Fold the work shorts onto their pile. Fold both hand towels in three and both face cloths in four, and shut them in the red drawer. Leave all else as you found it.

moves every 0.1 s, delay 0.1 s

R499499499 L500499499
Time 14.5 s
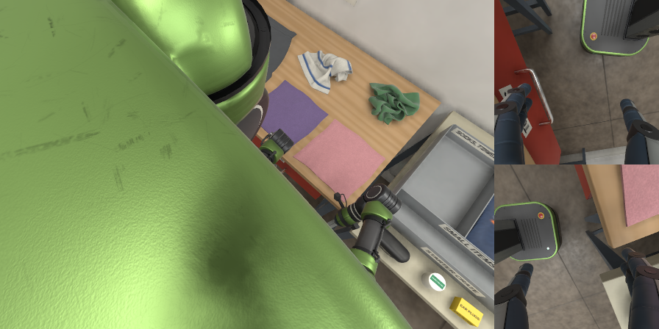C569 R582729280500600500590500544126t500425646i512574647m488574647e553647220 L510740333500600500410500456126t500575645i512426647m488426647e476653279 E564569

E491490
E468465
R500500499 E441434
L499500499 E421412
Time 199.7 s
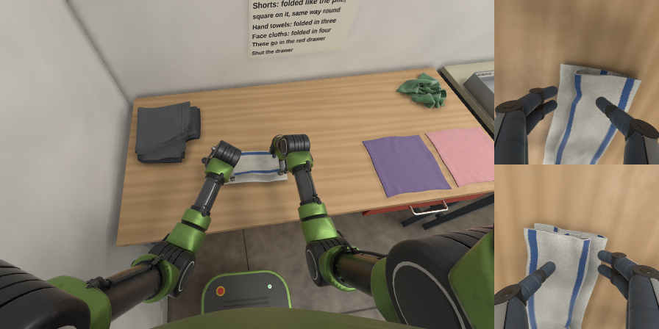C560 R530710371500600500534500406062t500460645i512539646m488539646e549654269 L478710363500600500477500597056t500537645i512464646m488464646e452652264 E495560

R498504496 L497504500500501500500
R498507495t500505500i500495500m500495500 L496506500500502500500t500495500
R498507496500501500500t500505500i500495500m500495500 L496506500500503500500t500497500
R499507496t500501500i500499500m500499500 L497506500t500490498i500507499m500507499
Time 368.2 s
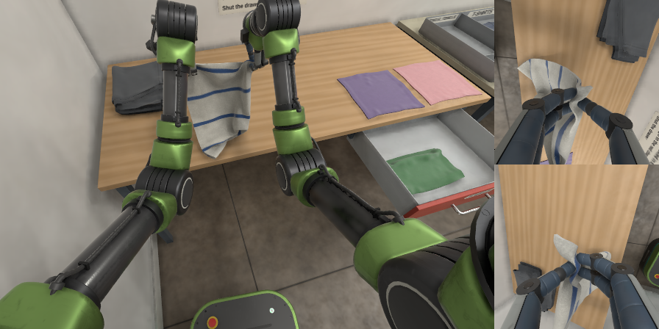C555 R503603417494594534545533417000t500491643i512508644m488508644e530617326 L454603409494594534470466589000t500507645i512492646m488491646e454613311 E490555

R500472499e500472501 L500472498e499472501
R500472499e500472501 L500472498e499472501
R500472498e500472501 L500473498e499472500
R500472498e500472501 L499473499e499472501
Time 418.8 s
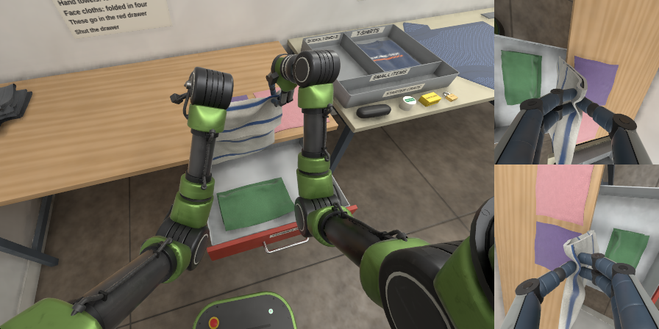C555 R519620397489593536551536422001t500491642i512510644m488509644e542641307 L468620381489593535466463587000t500508642i512492644m488492644e461638289 E490555

R499525499e500526501 L500525499e500526501
R499524499e500526501 L500524498e500526501
R500525498e500526501 L499525498e500526501
R500525498e500526501 L499525498e500526501
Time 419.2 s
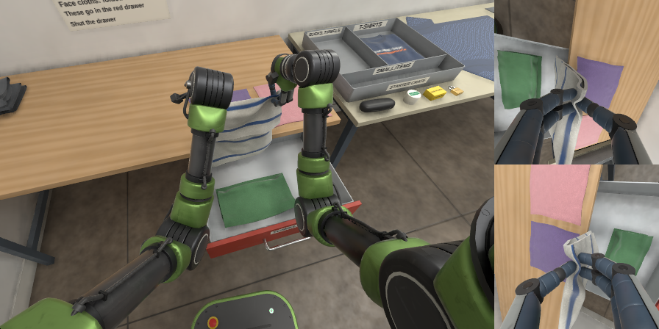C555 R519620397489593536551536422001t500491642i512510644m488509644e542640307 L468620381489593535466463587000t500508642i512492644m488492644e461638289 E490555

R500524499e500525502 L499524499e500525502
R499520499e499523504 L499520499e501523504
R499515499e499518505 L500515499e501518504
Re499511503 L500509499e500512503
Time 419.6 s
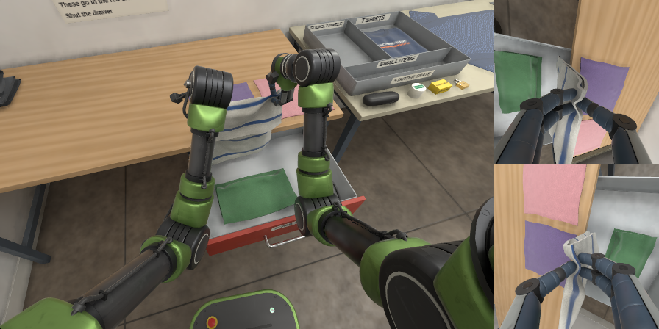C555 R519619397489593535551536422001t500491642i512510644m488509644e542640308 L468619381489593535466463587000t500508642i512492644m488492644e461637290 E490555

hold
hold
hold
hold
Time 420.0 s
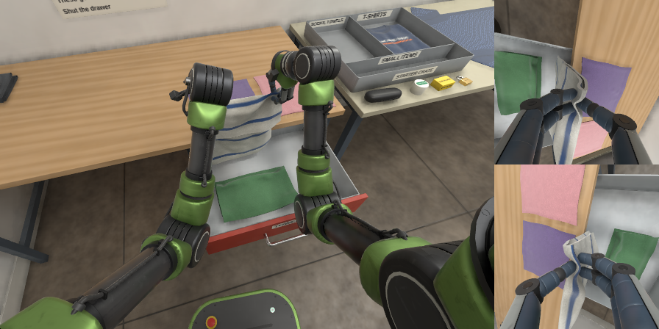C555 R519618397489593536551536422001t500491642i512510644m488509644e542638308 L468618381490593535466463587000t500508642i512492644m488492644e461636290 E490555

L499500499
R500500499
hold
hold
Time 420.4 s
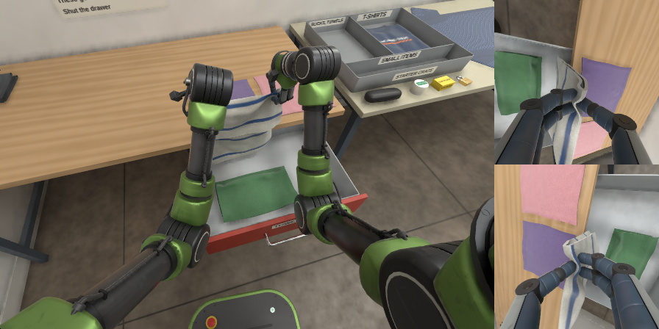C555 R519618397489593536551536422001t500491642i512510644m488509644e542639308 L468618381490593535466463587000t500508642i512492644m488492644e461636290 E490555

hold
hold
R507502488498502500500 L507502489498501500500
R514506476496503500500 L515506478496502500500
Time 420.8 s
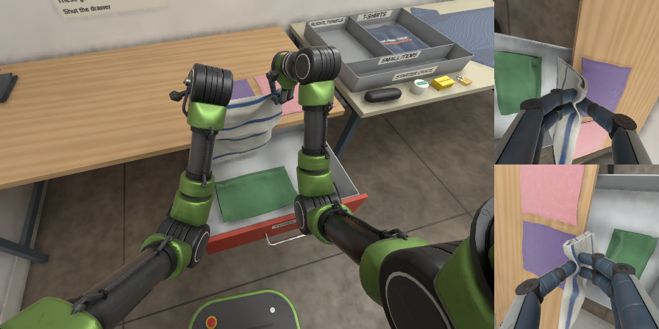C555 R520618396489593535550536421001t500491642i512510644m488509644e542639308 L469618380490593535467464587000t500508642i512492644m488492644e461636290 E490555

R518514463494504499500 L519514465494502499500
R517522455493503498500 L518521457493501499500
R516529450492502498500 L516529451492500500500
R515534448492501498500 L515534448492500500500
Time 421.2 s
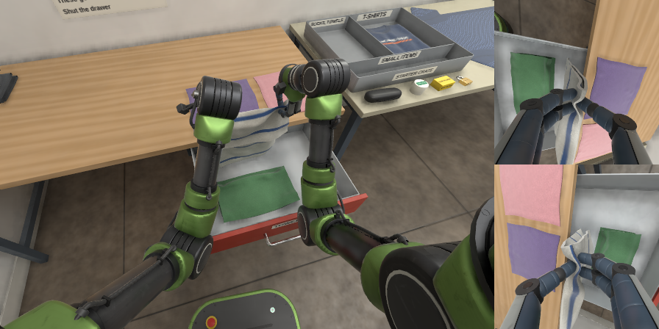C555 R526625383492595529548529417001t500491642i512510644m488509644e545645300 L475625368491595528468470590000t500508642i512492644m488492644e463640283 E490555

R515536446493500498500 L515536446492499500500
R515537445493500498500 L516537445493499500500i500514494
R515537444494500498500 L516537445494499501500
R515536446495500498500 L515536445494500501500
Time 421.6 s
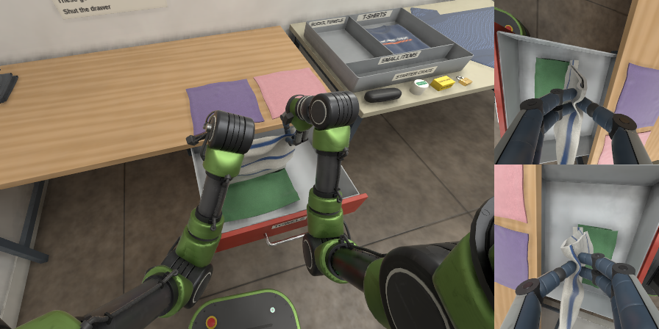C555 R531637365494597521548522415001t500492642i512510645m488509644e548653283 L480637350490597521467477592000t500508642i512492644m488492644e462648269 E490555

R514534449496500499500 L514534449495500501500
R513532453496500499500 L513532453495500501500
R510528462496500499500 L510528462496500501500
R508523471496500499500 L508523471496500500500
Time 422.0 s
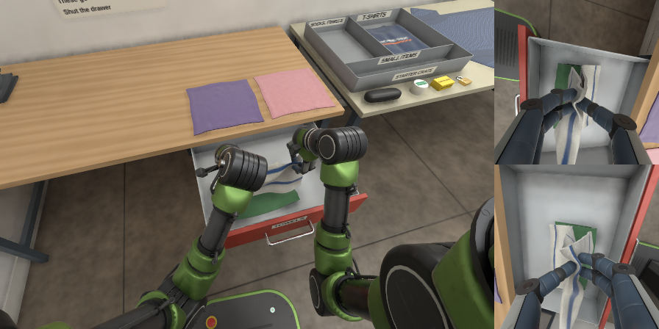C555 R536648349495598517549518414001t500492642i512510645m488509644e550657263 L485648334489598515467482593000t500508642i512492645m488492645e459653257 E490555

R504514482 L504515482
R502507491m500486494
hold
L500500499
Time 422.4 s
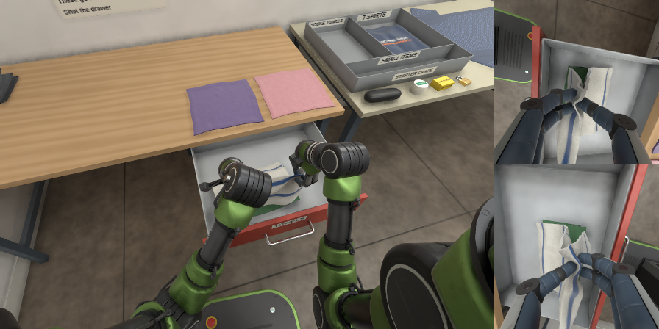C555 R537652345495599515549515414001t500492642i512510645m488509644e550658258 L486652330489599513467484593000t500508642i512492645m488492645e457654253 E490555

hold
hold
hold
hold
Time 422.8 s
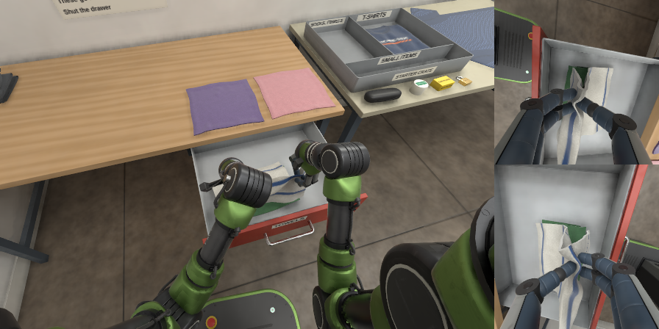C555 R537652345495599515549515414001t500492642i512510645m488509644e550658258 L486652330489599513467484593000t500508642i512492645m488492645e457654253 E490555

hold
hold
hold
hold
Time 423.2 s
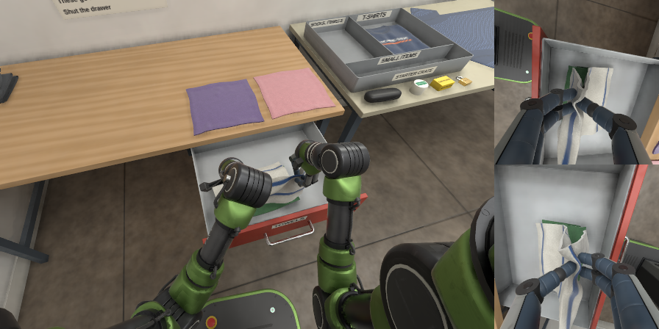C555 R537652345495599515549515414001t500492642i512510645m488509644e550658258 L486652330489599513467484593000t500508642i512492645m488492645e457654253 E490555

hold
hold
hold
hold
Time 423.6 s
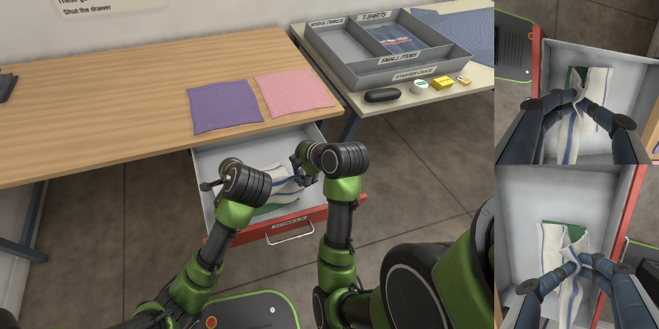C555 R537652345495599515549515414001t500492642i512510645m488509644e550658258 L486652330489599513467484593000t500508642i512492645m488492645e457654253 E490555

hold
R497506504499500499500 L498507504499500501500
R494513510498501499500 L495514509497500501500
R492519517498501499500 L493519514496500501500
R491521520498501499500 L492520517
R490521523498500499500 L492520519498500501500
